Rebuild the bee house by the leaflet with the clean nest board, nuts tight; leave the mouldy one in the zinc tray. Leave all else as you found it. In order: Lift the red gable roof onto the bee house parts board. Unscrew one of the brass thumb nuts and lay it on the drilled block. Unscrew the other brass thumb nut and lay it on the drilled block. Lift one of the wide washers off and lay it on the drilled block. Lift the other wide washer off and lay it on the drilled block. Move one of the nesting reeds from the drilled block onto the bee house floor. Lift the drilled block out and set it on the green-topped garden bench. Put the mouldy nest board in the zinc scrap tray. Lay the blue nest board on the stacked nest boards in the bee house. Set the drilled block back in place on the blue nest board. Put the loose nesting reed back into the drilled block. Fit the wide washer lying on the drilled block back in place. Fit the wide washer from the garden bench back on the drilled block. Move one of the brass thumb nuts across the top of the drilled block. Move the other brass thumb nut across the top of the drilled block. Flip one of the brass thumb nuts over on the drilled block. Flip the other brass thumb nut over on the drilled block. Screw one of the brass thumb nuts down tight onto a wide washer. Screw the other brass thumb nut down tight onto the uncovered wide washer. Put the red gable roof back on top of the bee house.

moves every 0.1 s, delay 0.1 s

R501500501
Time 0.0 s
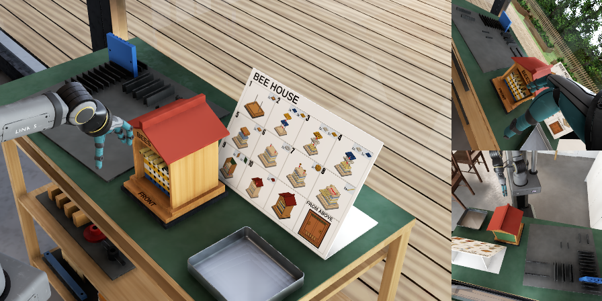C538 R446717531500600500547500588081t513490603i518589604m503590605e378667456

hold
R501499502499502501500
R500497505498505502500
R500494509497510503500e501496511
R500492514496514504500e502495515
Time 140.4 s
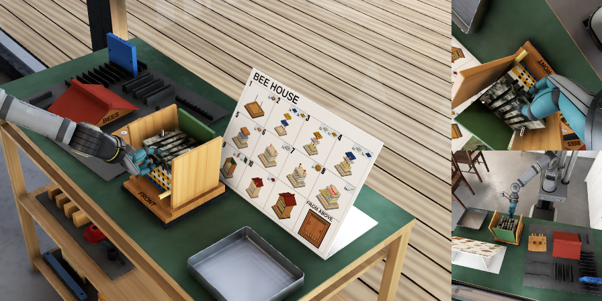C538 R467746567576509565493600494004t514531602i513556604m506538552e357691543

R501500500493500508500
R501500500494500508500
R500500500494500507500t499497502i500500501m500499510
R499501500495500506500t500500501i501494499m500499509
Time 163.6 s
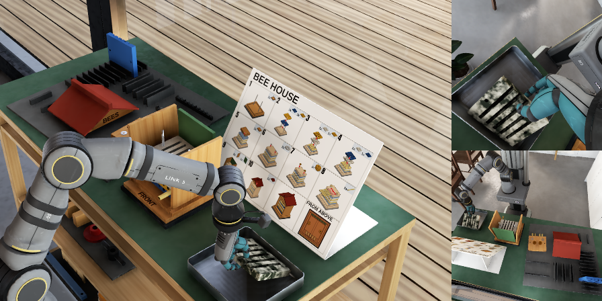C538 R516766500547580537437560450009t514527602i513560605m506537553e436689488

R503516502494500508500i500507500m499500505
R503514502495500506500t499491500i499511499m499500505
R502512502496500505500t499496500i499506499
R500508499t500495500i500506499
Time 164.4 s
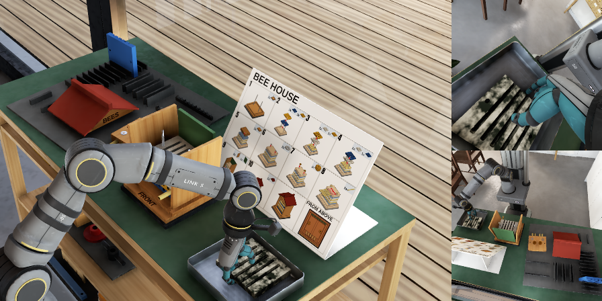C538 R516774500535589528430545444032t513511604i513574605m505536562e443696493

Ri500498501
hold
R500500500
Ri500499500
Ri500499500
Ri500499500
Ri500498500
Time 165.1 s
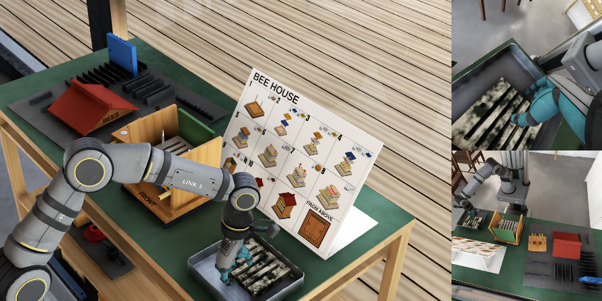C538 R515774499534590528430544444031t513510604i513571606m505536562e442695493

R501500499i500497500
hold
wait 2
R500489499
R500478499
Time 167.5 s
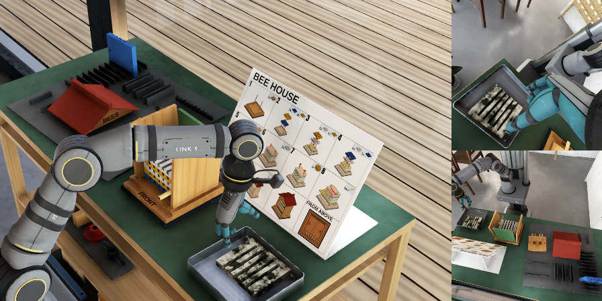C538 R515742499534590528430544444068t513494605i516586605m503562603e439691489

Rm500512499
Rm500507500
R498498501502494499500t500505501i500494500m500492500
R495496504506484497500t500511501i500489500m500487500
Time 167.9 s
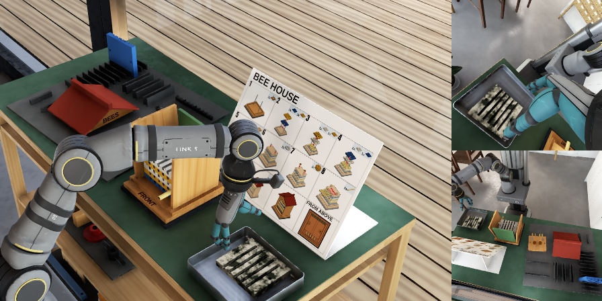C538 R515742499534590528430544444081t513489603i517588605m503589605e439691489

R490492508511470494500t500513501i500488500
R486489512516457492500t500513500i500488500m500489500
R483487515517448489500t500512500i500487500m500488500
R482486517517444486500t500512500i500489500m500489500
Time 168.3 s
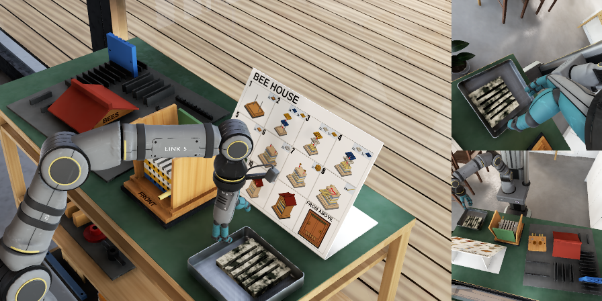C538 R512740502528584547452554431060t513502605i517575605m503575605e433686484

R482486519514442483500t500506500i500495500m500495500
R482485520512442480500t500504500i500497500m500497500
R482485521509442477500t500503500m500498500
R482484521507443474500t500504500i500496500
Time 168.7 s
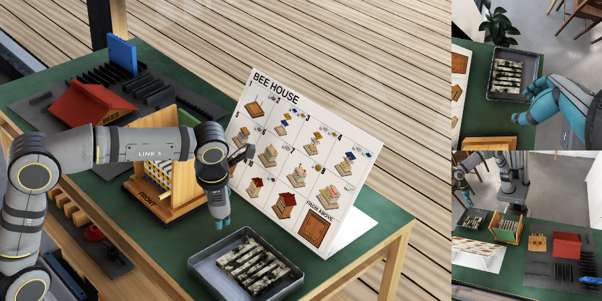C538 R505734509500570571514571431041t513512604i517565605m504566605e422681475

R481484522503444471500t500501500i500499500
R481483523500446468500t500505500i500496500m500498500
R480483523497447466500t500501500i500501500m500500501
R479483523495449464500m500501500
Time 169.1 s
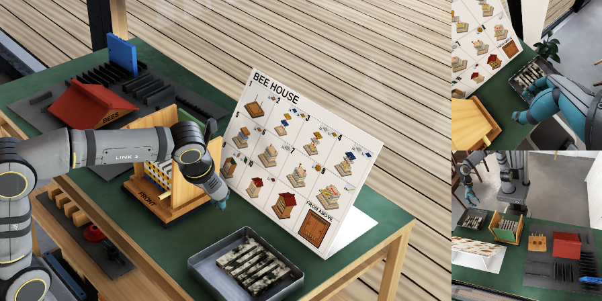C538 R497729517475571566574557466035t513515605i517562605m504563605e413679468

R478483524491451463500t500499500m500501500
R478483524489453461500t500499500
R477483524486455459500t500499500
R477483523484457458500
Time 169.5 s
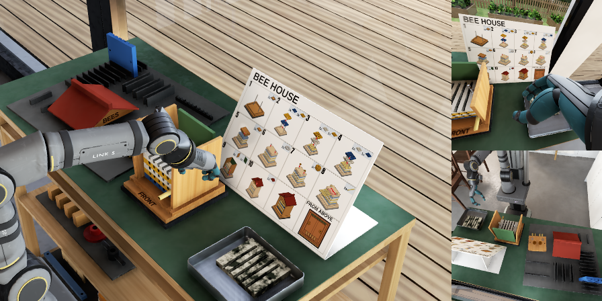C538 R489723524478588543597516517035t513516605i517563605m504564605e405679461

R478485521483463461500
R481488518485470467500
R487492512490480477500
R493496506495489488500
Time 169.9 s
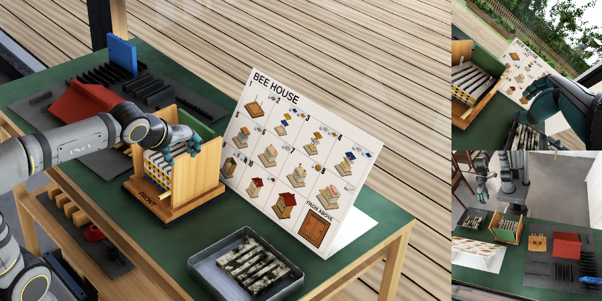C538 R482718531509598520577481560036t513515605i517563605m504564605e400680454

hold
hold
hold
hold
hold
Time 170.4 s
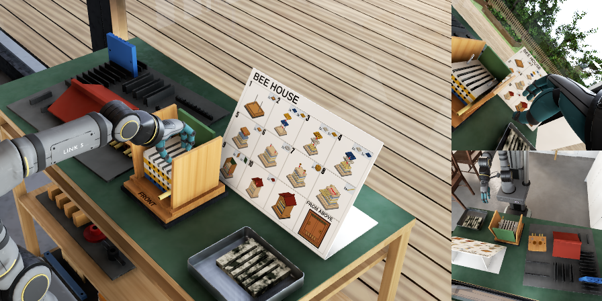C538 R481717532517597517569476569036t513515605i517563605m504564605e399681452

R502500500
hold
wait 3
B500502500
B501508500
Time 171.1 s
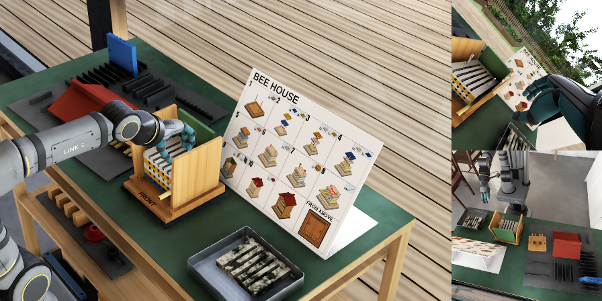C538 R481717532517597517569476568036t513515605i517563605m504564605e399681452

B501516500
R500500502 B501523500
B501529500
B502535500
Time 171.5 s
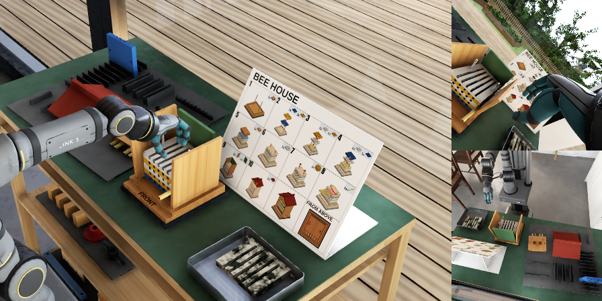C538 R477717538517597517569476568036t513515605i517563605m504564605e396681457

B502542499
B502548499
B503553499
B503558500
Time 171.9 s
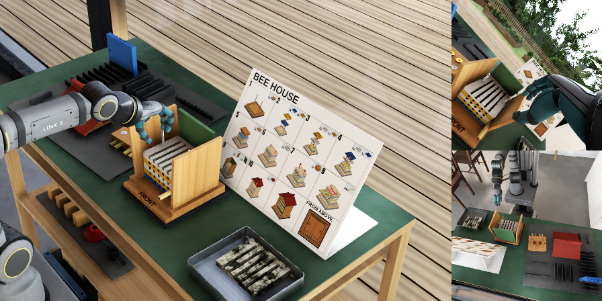C538 R467717552517597517569476568036t513515605i517563605m504564605e386681470

B503562500
B503566500
B504570499
B504573499
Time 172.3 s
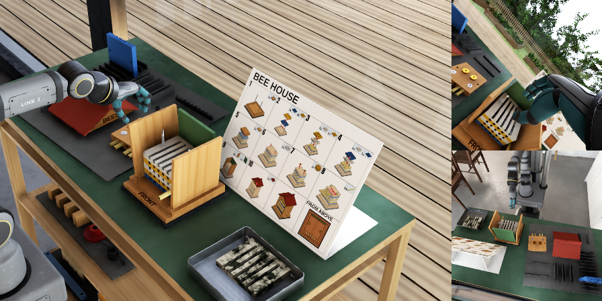C538 R452717572517597517569476568036t513515605i517563605m504564605e371681489

B504576499
B504577499
B504579499
B504579500
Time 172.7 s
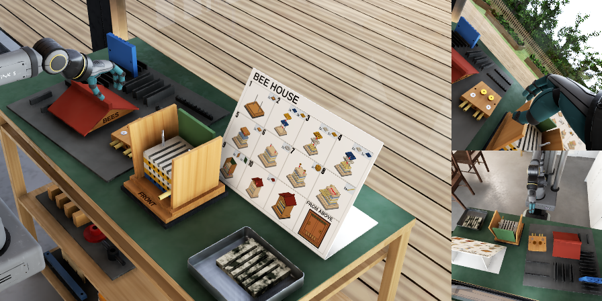C538 R434717597517597517569476568036t513515605i517563605m504564605e354681514

B504579500
B504578499
B504578499
B503576499
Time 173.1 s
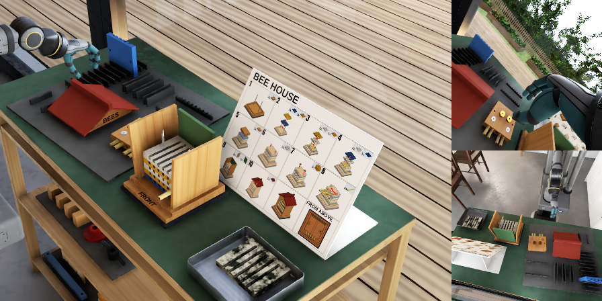C538 R415717622517597517569476568036t513515605i517563605m504564605e335681540

B503573499
B503570499
B504567500
B503563500
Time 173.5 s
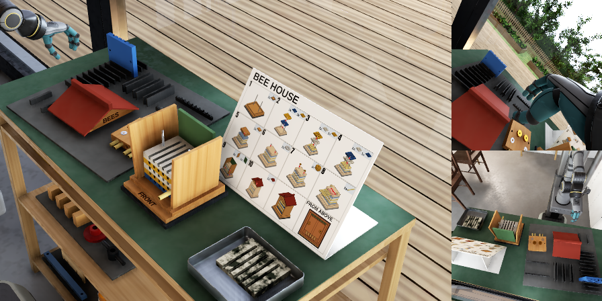C538 R398717645517597517569476568036t513515605i517563605m504564605e317681563

B503558500
B503553499
B503548499
B502543499
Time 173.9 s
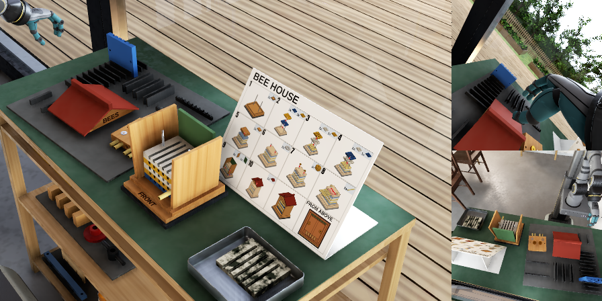C538 R384717664517597517569476568036t513515605i517563605m504564605e303681583

B501537500
B501530500
B501523500
B501516500
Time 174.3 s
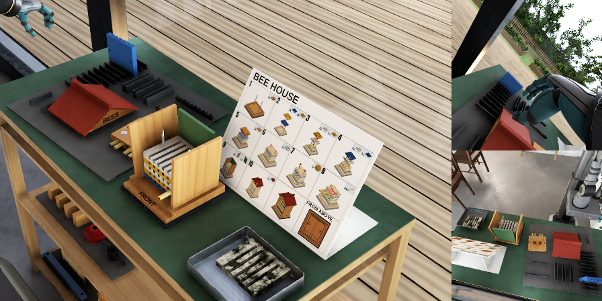C538 R376717676517597517570476568036t513515605i517563605m504564605e294681595

B501510500
hold
hold
hold
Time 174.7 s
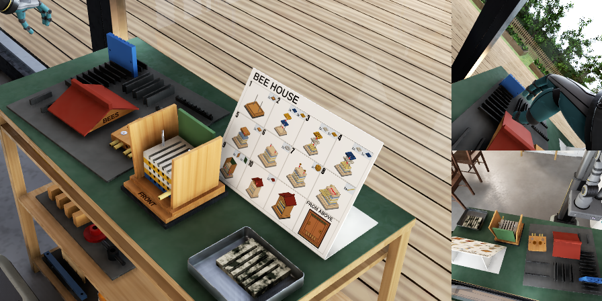C538 R374717679517597517570476568036t513515605i517563605m504564605e291681599

hold
hold
R511505509
R522510520
R537516533
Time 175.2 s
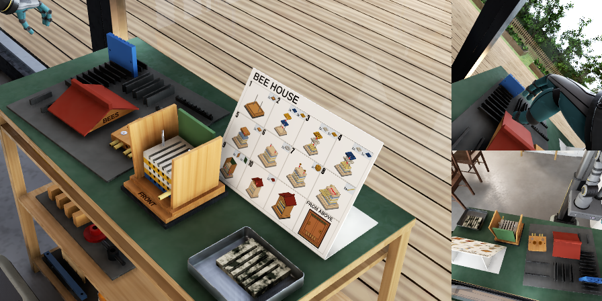C538 R375718679517597517570476568036t513515605i517563605m504564605e292680600

R545520541
R550523546
R552524547
R552523548501499499500
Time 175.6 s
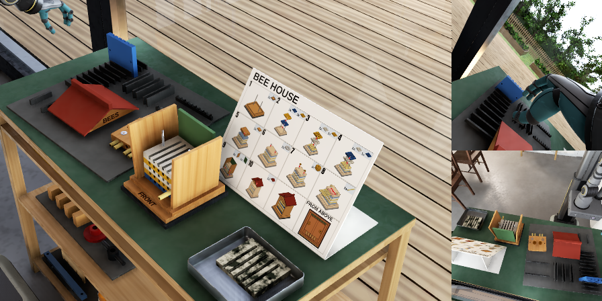C538 R389724692517597516570477568036t513515605i517563605m504564605e304679615

R552523547
R552523547
R551523546
R545520541
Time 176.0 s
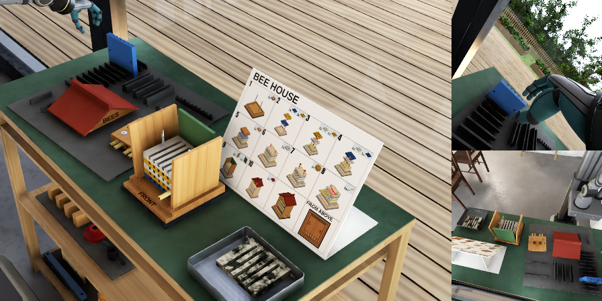C538 R407732708517597516569477569036t513515605i517563605m504564605e319686635

R536517533
R522510520
hold
hold
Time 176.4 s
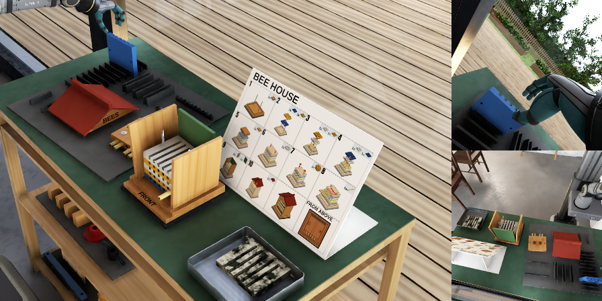C538 R420738721517597517569477569036t513515605i517563605m504564605e333699647

hold
R501499499500500500500
hold
hold
R505509503498500502500
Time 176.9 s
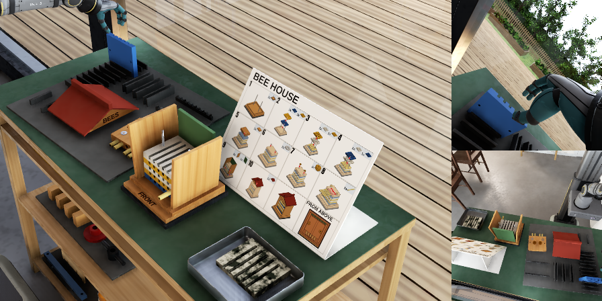C538 R421738721517597517569476568036t513515605i517563605m504564605e333699648

R508519507496500505500
R511528509494499506500
R510529508495499505500
R506527504496500503500
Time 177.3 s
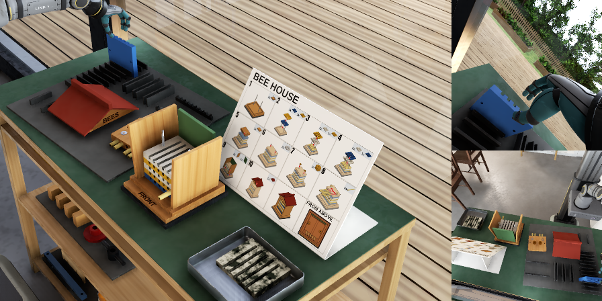C538 R423745724512599512570483570036t513515605i517563605m504564605e337706651

R503524501t500503500i500498500m500497500
R500516499t500504500m500499500
R499508498t501511498i500494499m500497499
R498502498t500504500i500496500m500496500
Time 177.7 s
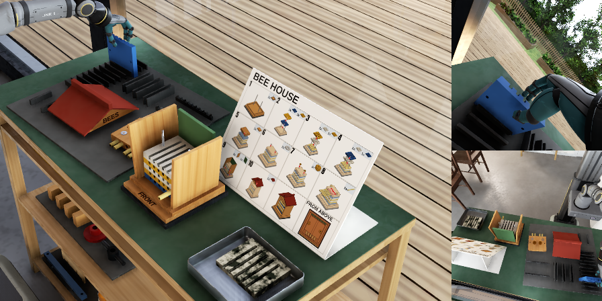C538 R424753724510599509570486570032t513518605i517562605m504562605e340711653

R498500497t500504500m500498500
R498500497t500509498i500494499m500496499
R498500497t499502500i500497500m500497500
Rt500502500m500498500
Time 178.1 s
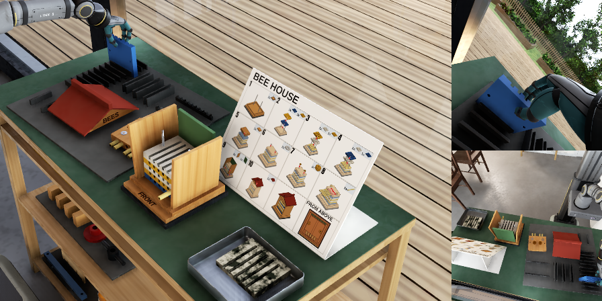C538 R423753723510599510570486570019t513526603i517556605m504559605e339709652

Rt501508498i500494499m500496500
Rt502519493i500487496m500493498
Rt502517494
Rt502517493i500487495m500494498
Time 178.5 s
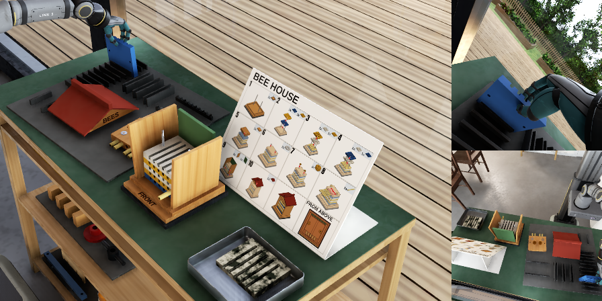C538 R423753723510599510570486570011t513530603i518553605m504554604e339708652

hold
R500500499t502518493i499486495m500494498
Rm500494498
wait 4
R500500500
R499500500
hold
hold
hold
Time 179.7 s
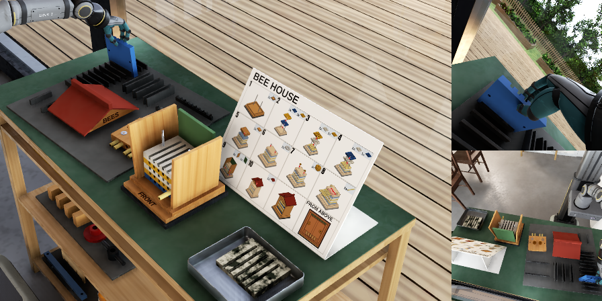C538 R423753723510599510570486570011t513530603i517553604m503554604e338708652

R499490499
R498479498
R495465494
R491458488501500500500
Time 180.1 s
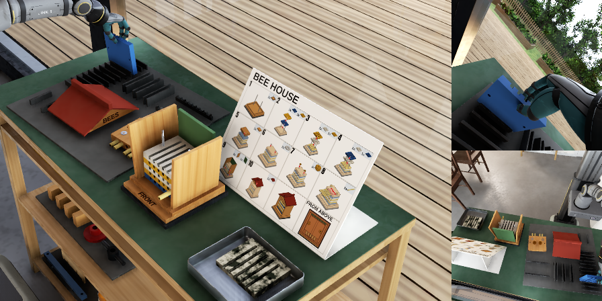C538 R422749723510599510570486570011t513530603i517553604m503554604e338707652

R490452477503500497500
R492452464507500493500
R499460449513501487500
R505472440517501482500
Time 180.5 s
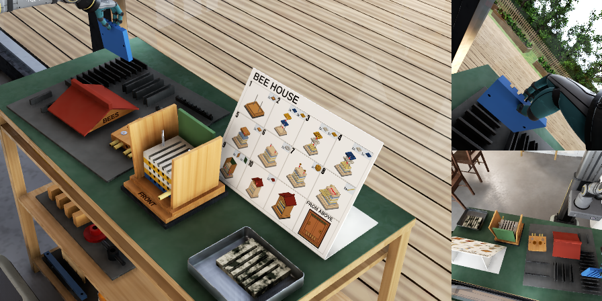C538 R419734715515598515569479569011t513530603i517553604m503554604e333698646

R508484442517502482500
R508490451514502484500
R507493460511501487500e494489462
R508494463510501488500e495493468
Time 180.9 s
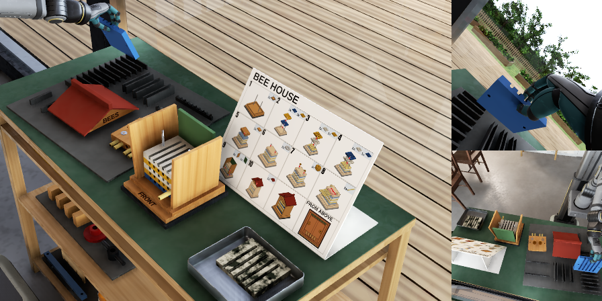C538 R422727696535588533563452561011t513530603i517553604m503554604e325685626

R508494461511501488500e494495476
R509493459512501487500
R510492458513501485500
R512490452516502482500
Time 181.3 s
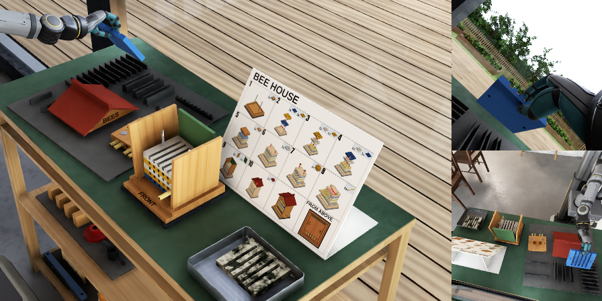C538 R425725683547576544555436553011t513530603i517553605m503554604e323683617

R514489442519503479500
R516487433521503477500
R516487430522502476500
R515490437520502479500
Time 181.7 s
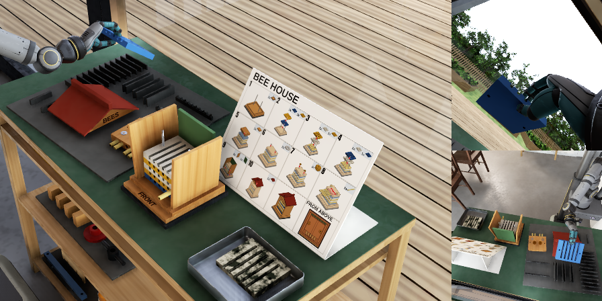C538 R430720663565551556538414534011t513530603i517553605m503554604e323683613

R512492448517501482500
R508495466511501488500t501518493i500486495m501494498
hold
R501499496502500498500
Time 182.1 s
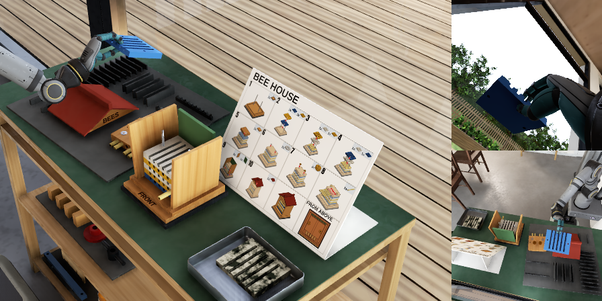C538 R434716646574526563520403517011t513530603i518553605m504554605e331687608

hold
hold
hold
R501500500
B500499500
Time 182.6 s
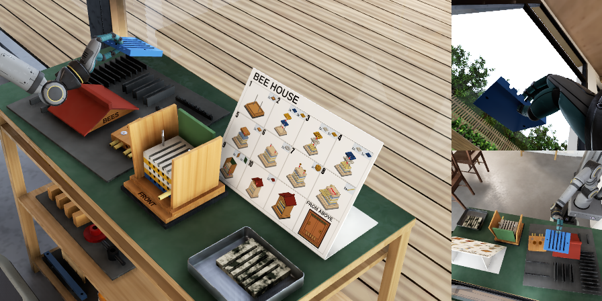C538 R434716646574525563519403516011t512530603i518552605m504554605e332687608

B497494500
B493485500
B488474500
Rt503519492m500493497 B484464500
